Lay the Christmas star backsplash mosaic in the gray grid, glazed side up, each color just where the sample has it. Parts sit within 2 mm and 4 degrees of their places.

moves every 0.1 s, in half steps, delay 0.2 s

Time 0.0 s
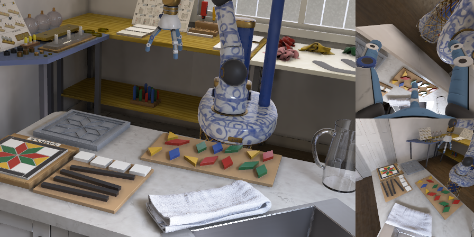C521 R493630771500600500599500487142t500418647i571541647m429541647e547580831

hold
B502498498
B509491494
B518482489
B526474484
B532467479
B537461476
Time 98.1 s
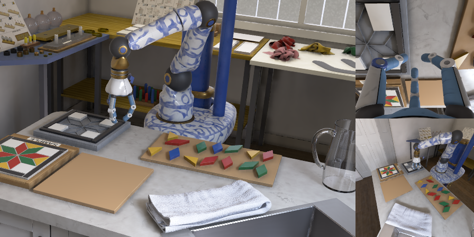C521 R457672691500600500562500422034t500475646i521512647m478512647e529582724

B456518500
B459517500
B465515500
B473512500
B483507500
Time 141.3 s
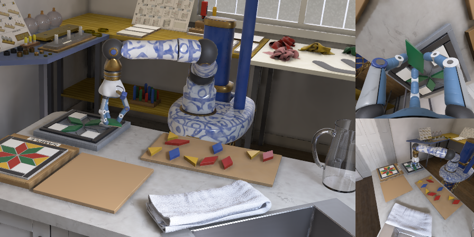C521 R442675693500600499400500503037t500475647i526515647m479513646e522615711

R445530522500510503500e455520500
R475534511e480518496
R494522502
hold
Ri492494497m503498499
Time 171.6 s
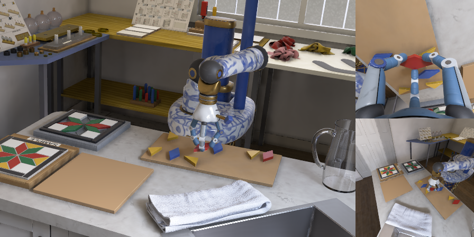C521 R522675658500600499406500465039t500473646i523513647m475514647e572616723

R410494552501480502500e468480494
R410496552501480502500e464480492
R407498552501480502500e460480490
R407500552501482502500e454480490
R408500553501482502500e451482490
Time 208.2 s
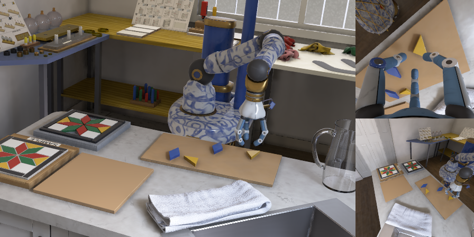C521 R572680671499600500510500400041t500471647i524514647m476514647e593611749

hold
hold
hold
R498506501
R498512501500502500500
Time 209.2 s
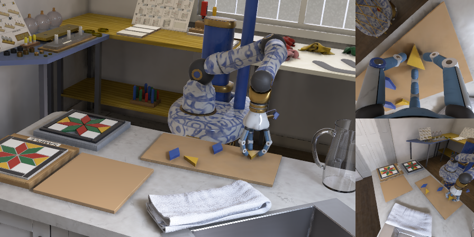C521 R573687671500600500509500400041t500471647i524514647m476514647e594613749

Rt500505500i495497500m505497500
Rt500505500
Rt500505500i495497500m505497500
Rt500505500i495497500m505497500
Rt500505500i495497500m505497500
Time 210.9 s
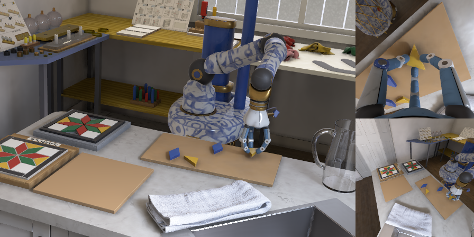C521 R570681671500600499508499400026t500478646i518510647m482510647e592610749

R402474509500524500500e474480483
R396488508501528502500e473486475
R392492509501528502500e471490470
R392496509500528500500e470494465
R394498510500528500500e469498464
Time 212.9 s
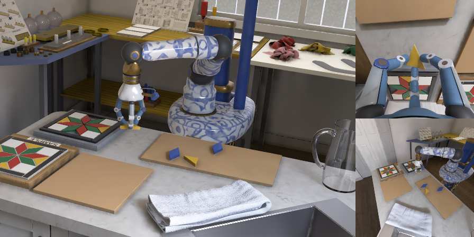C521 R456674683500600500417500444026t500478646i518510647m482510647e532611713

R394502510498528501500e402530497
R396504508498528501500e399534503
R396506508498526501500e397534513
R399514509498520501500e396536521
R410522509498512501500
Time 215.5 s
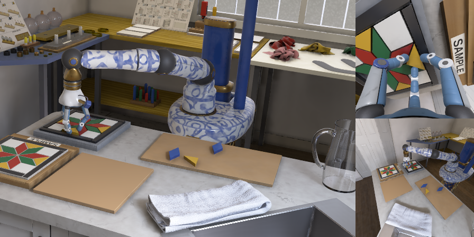C521 R413684687499600500404499474030t500476647i520511647m480511647e490627717

Ri503502500
hold
hold
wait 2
R500484500
R504468499t500498500i502501500m498501500
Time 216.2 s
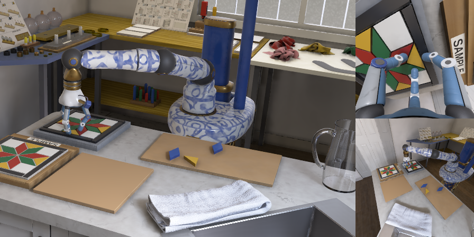C521 R413684687499600500404499474037t500474647i523513647m478513647e490627717

R527460492500494500500
R554460482500488500500i501501500e549476484
R573470477500478500500
R581482474502470499500
R585490473502466499500
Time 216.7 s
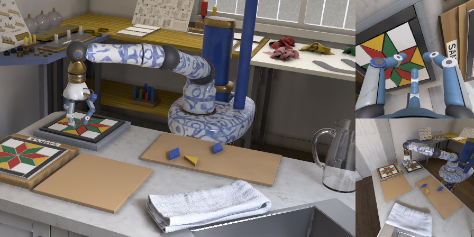C521 R421676685499600499406498467040t500472647i525514647m476514647e499621714

R584494472502464499500e575482488
R584496472500464500500e574484491
R583498473500464500500e573484495
R584500475502464499500e568486499
R583500473503464500500e564488503
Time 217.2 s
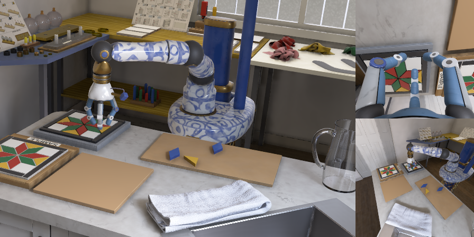C521 R444674677499600499422498438041t500472647i525514647m476514647e521615711

R584498472502464499500e562488507
R584498472502464499500e559488510
R583500473500466500500e556488510
R583500473500466500500e553490512
R583500473502464499500e549492513
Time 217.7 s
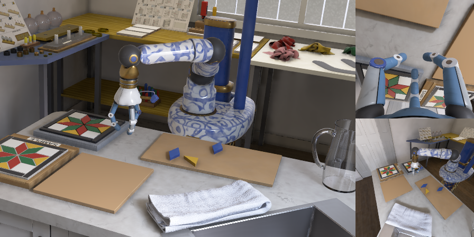C521 R470674668499600499450499413041t500472647i525514647m476514647e538611713

R581500474502464499500e546494513
R583500473499464498500e544494514
R584500472499464498500
R583502473500466500500
R583504473500464500500
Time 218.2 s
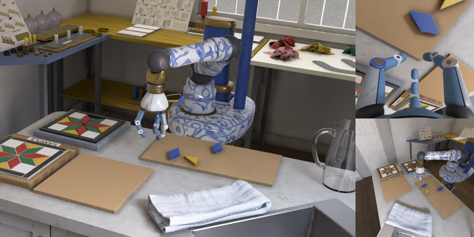C521 R490674661499600499479499402041t500472647i525514647m476514647e551609717

R583508473500464500500e535504510
R581512472500466500500e532510506
R580522473502472499500e531514505
R571532478500480497500e528518502
R544538486499488498500
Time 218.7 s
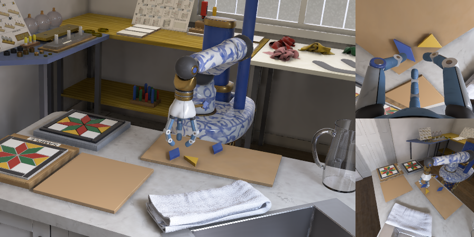C521 R513676653499600499512500401041t500472647i525514647m476514647e561611720

R517538496
R502522499
hold
R498500501
hold
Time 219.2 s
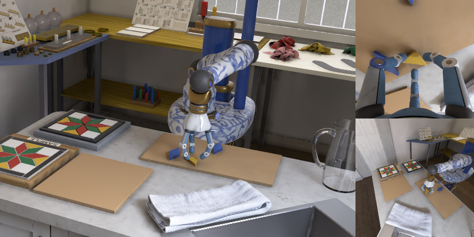C521 R521684650499600499520499402041t500472647i525514647m476514647e564614720

hold
R500506500
R498512501500502500500
R498514501
R498514501
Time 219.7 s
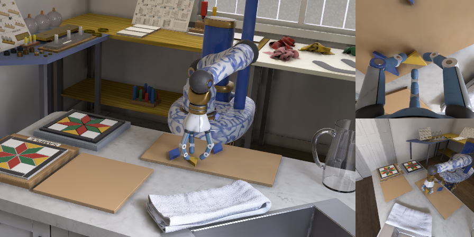C521 R521685650499600499519499402041t500472647i525514647m476514647e564614719

R498508501
R498502501
hold
Rt500505500i495497500m505497500
hold
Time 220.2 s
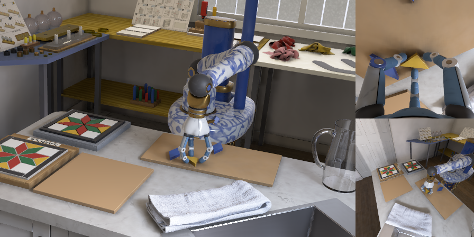C521 R521688651499600499519499402041t500472647i525514647m476514647e564615719

Rt500505500i495497500m505497500
Rt500505500i495497500m505497500
Rt500505500i495497500m505497500
Rt500501499i498499499m502499499
Rt500503498i494497497m506497497
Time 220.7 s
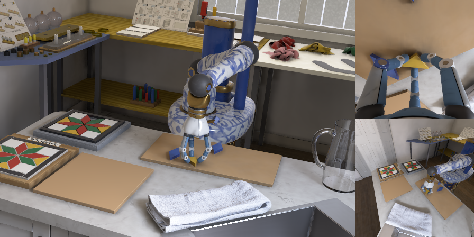C521 R521688651499600499519499402028t500478647i519511648m481511648e564615719

Rt500505498i492496496m508496496
Rt500505498
Rt500505498m507496497
hold
hold
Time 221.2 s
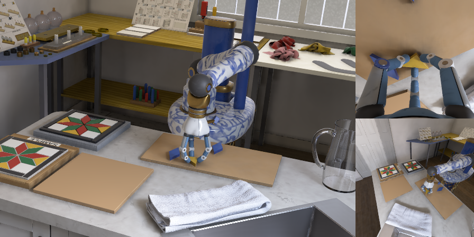C521 R521688651499600499519499402027t500479646i519510647m482511647e564615719

R500484500
R497466503
R485452513500508500500
R472446522500516500500e492478509
R460460530502524499500e492484507
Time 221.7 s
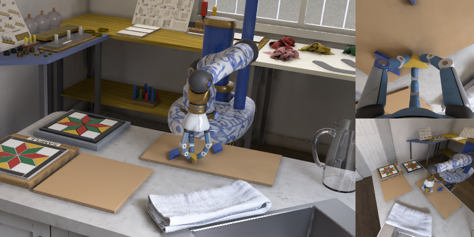C521 R519681652499600499516499401027t500479646i519510647m482511647e563611721

R455478534502532499500e494488505
R455486534500536500500
R457490532501536502500
R456494535501538502500
R455496534501538502500
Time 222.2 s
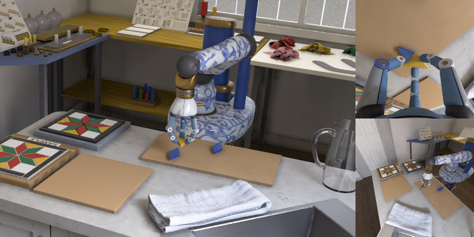C521 R507675662500600500483500401027t500479646i519510647m481511647e562608722

R455496534500536500500
R455496534500536500500e493502495
R458498534500536500500
R458498534501536502500
R455498534501536502500
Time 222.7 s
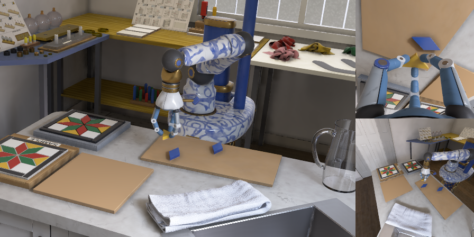C521 R496674670500600499453499411027t500479646i519510647m482511647e559607722

R457498532500536500500
R457500532500536500500e485508489
R455500534500536500500
R457500532501536502500
R457498532501536502500
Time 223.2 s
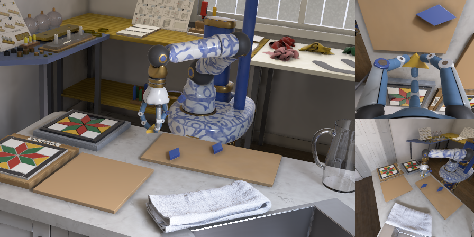C521 R483674681500600499424499435027t500479646i519510647m482511647e555608720

R456500535501536502500
R456500535500536500500e478508487
R457500532500536500500e477510486
R457500532500536500500e473508487
R457500532501536502500e472506490
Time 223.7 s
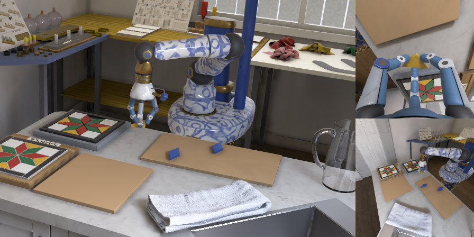C521 R471674690500600500406500466027t500479646i519510647m482511647e549609717

R456498535501536502500e471508488
R456498535500536500500i492498497e470508489
R457500532500536500500e467508489
R457500532500536500500e465508490
R457500532501536502500e465508490
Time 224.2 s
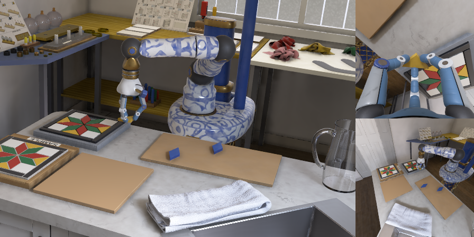C521 R460674699500600500400500496027t500479646i518511647m481510647e540611714

R457500532501536502500e464508492
R457500532498536501500e462508493
R456500535498536501500e461510494
R456500535501536502500e461510494
R457502532501536502500e458510494
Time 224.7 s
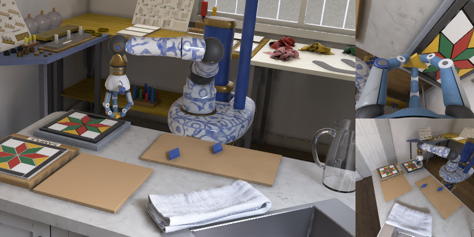C521 R447674709499600500406499534027t500479646i518511647m481510647e530613712

R457504532500536500500e456512496
R458504534498534501500e456512498
R455506534498534501500
R449514539500532500500
R446522542501526502500
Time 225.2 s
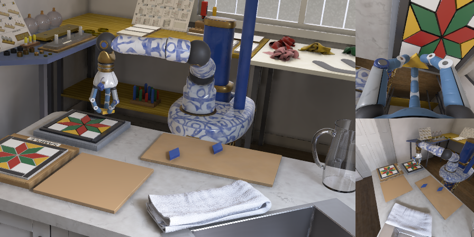C521 R435676719499600500423500563027t500479646i518511647m481510647e518616711

R462528530501514502500
R485532513e482520494
R497520503
R500508500
R500500500t500504499i493496497m508496496
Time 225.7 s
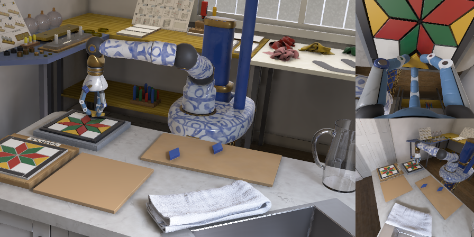C521 R428682724499600501429499570027t500479646i518511647m481510647e509620711

hold
R500500500
R500506500
R502512499
R502510499
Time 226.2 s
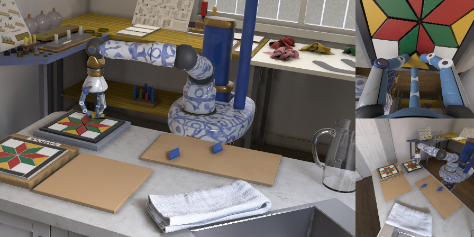C521 R428683724499600501429499570027t500479647i519510647m482510646e509620711

R500504500497500500500
R500500500
R500498500500500500500
Rt500503499i494498498m505497498
Rt500501499i498499499m502499499
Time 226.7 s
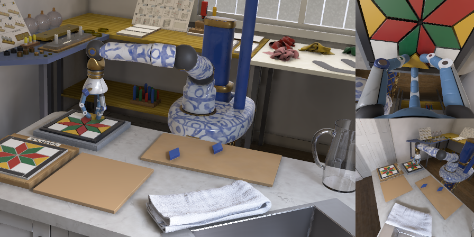C521 R428684724499600500429499570027t500479647i519510647m482510646e509620711

Rt500499500i501500500m499500500
Rt500499500i501501500m499501500
Rt500498500i502501500m499501500
Rt500497500i502501500m498501500
Rt500496500i504502500m497502500
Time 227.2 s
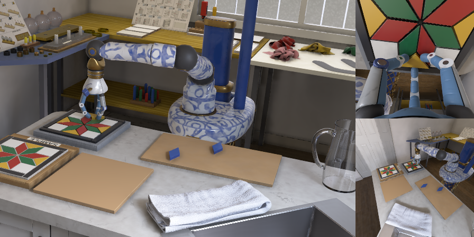C521 R428684724499600500429499570031t500477647i521511647m480511647e509620711

Ri503502500m497502500
hold
hold
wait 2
R500486500
R500472500500498500500t500498500i501501500m498501500
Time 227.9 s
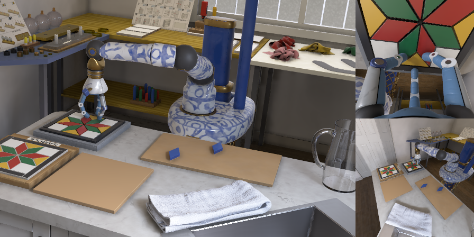C521 R428684724499600500429499570038t500473647i524513647m477513647e509620711

R499460498500492500500t500492500i506504500m493504500
R497452497500482500500t500487500i511507500m488507500e498482510
R498450494500474500500t500483500i515509500m485509500
R498456491500468500500t500482500i516510500m484509500
R495458488500466500500t500485500i514508500m487508500
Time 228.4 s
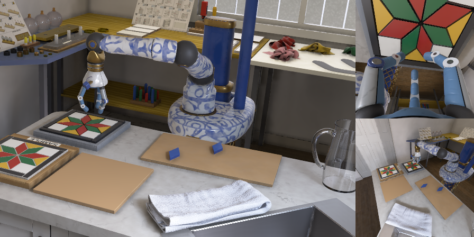C521 R428673723499600500421499561061t500461647i533519647m467519647e509615714

R494458487500468500500
R494458484500466500500
R494460484502466499500e489486512
R493458482500468500500e486488512
R491460481500470500500
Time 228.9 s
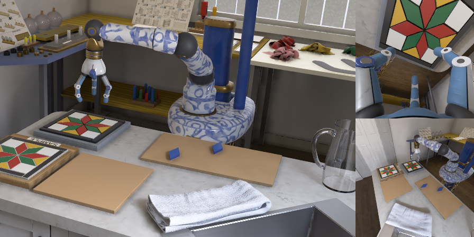C521 R426662719499600500405499532091t500446647i547527647m454527647e508609718

R493462482500480500500
R494468484
R496480490
hold
hold
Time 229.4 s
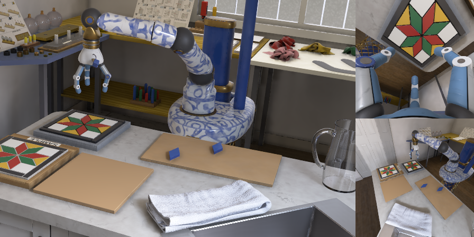C521 R424653715499600501402499518092t500446647i547527647m454527647e505607721

hold
hold
hold
hold
hold
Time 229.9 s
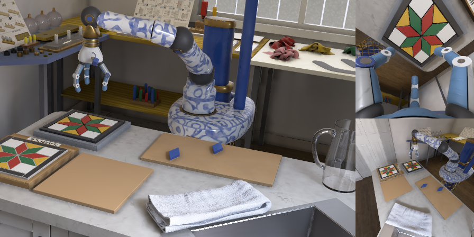C521 R424653715499600500402499518092t500446647i547527647m454527647e505607721

hold
hold
hold
hold
hold
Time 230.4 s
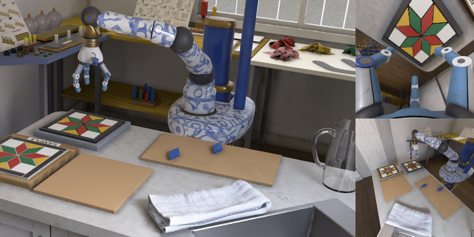C521 R424653715499600500402499518092t500446647i547527647m454527647e505607721

done
